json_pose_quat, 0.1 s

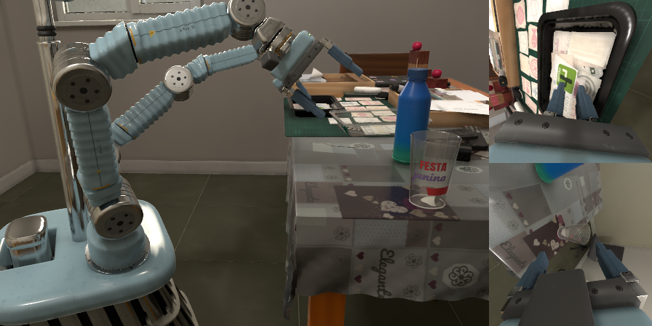R 482 -474 198, 65 -44 -62, 50 -37 79, 94. L 770 176 44, 58 -27 -77, -69 33 -64, 24. Camera 36 -1157 345, 33 88 -34, 93 -36 -2
{"right": {"position": [0.482, -0.474, 0.198], "rotation": [0.383, 0.801, 0.410, 0.210], "gripper": 0.094}, "left": {"position": [0.770, 0.176, 0.044], "rotation": [0.182, -0.501, 0.796, -0.286], "gripper": 0.024}}

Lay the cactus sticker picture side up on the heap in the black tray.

{"left": {"position": [0.765, 0.178, 0.074], "rotation": [0.186, -0.499, 0.794, -0.294]}}
